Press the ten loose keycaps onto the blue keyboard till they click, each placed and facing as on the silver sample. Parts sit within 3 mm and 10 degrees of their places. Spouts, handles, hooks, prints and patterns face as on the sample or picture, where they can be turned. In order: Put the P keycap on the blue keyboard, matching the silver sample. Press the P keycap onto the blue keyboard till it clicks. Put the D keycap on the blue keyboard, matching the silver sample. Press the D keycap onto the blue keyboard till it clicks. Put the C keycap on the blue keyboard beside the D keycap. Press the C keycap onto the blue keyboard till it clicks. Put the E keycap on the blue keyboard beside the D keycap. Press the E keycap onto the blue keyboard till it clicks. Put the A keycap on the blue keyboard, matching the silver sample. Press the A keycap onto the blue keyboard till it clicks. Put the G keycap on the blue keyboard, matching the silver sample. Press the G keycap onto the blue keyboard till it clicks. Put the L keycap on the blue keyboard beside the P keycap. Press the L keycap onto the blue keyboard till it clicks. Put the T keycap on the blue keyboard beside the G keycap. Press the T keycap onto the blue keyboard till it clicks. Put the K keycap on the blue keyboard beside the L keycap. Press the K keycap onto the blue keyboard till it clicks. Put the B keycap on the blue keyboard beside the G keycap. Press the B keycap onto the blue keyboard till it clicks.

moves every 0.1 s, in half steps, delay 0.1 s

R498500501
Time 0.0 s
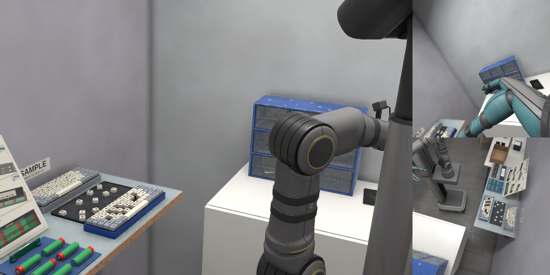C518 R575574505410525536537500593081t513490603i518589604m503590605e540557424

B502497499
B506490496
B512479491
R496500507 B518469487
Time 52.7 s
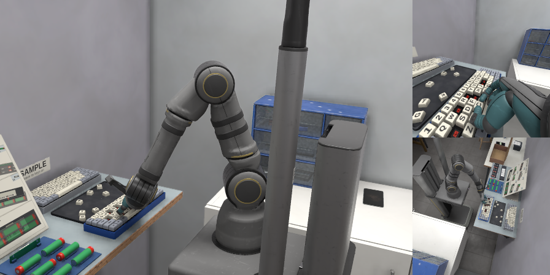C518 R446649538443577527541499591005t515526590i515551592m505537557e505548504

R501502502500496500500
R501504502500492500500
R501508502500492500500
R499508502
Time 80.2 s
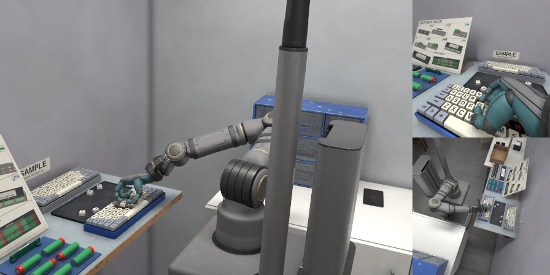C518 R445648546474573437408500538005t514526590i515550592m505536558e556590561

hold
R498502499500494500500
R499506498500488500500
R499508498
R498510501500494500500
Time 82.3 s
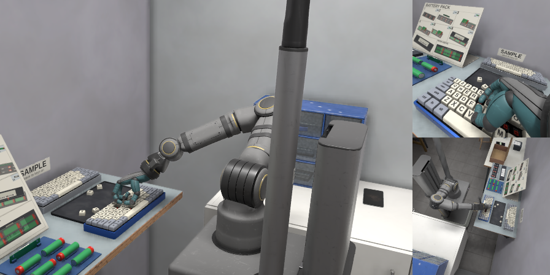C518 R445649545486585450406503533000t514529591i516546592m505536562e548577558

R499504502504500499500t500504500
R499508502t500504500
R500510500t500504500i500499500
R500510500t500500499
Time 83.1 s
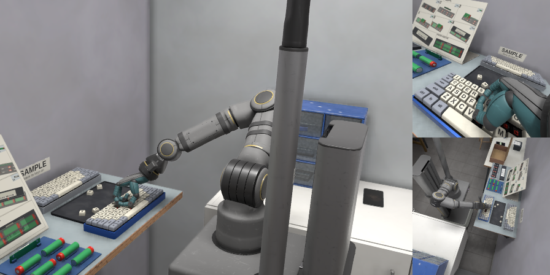C518 R445651546486587452406503533000t515534589i516542590m506536561e546576558

Rt500502500m500500498
Rm500500498
hold
R499506498
R499498498
R499490498m500501500
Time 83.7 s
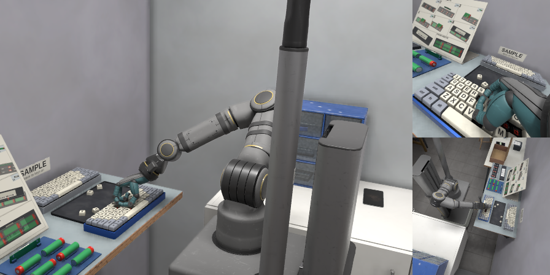C518 R445651546486587452406503533000t515533589i516542590m506536558e546576558

R500480500t500499500i500502500m500500501
R499476502t500494500i499509500m500500502
R495480512498506501500t500490500i499513500m500500504
R487486527496516501500
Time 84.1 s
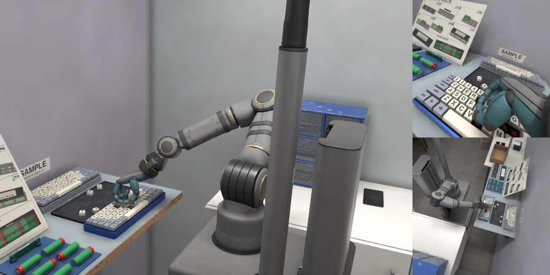C518 R445648546486587452406503533000t515530590i516548591m506536559e547575557

R478488548493530504500i499506501
R471490566491540507500
R463492583490548509500
R458496593492550508500
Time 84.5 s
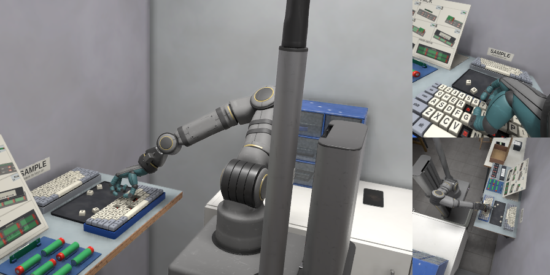C518 R440646555475584452414503551010t515523590i515556592m506537562e544571555

R453498599492550508500
R454498600493550510500
R454500600494550510500
R455504598495550512500
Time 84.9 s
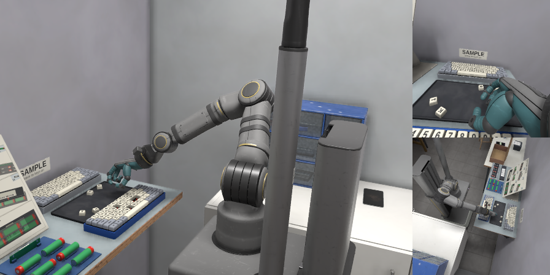C518 R431645573455579458434502575011t515523590i514556592m506537562e533567555

R457512589497550511500
R463518581497548511500
R472526562498540509500
R481530545500530506500
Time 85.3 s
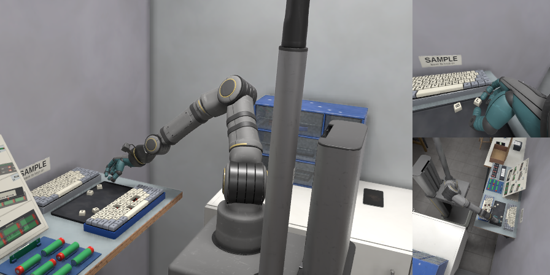C518 R423648590439574472459501591011t515523590i514556592m506537562e518566553

R490524524501518504500
hold
hold
hold
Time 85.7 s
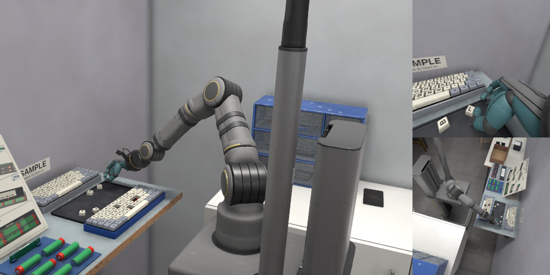C518 R422651594435573479469500595011t515523590i514556592m506537562e513566552

hold
R489508497
R479514493
R474518491
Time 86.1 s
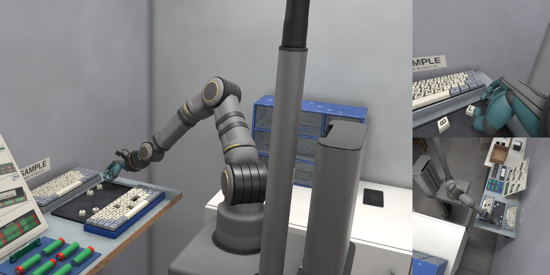C518 R420652594435573479469500595011t515523590i514556592m506537562e511567552

R479518491499500498500
R486516496
R493516498t500502501i500497500
Rt500504501i501494500
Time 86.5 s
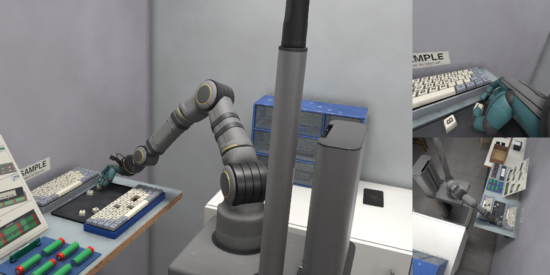C518 R417656592436573478469500595010t515523590i514555592m506537562e507569552

R498506501t500504500
Rt500503500i501494500
Rt500502500i501494500
Rt500499499i500498498
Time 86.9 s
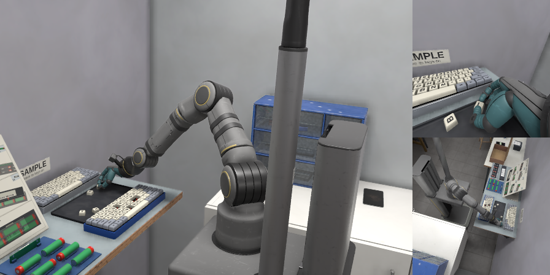C518 R417656592436573479469500595005t515526591i515550593m506537562e507569552

Rt500500498i500498497m500500498
Rt500501498i500499498m500500497
R500498500t500504499i500497500
R500484500m500500498
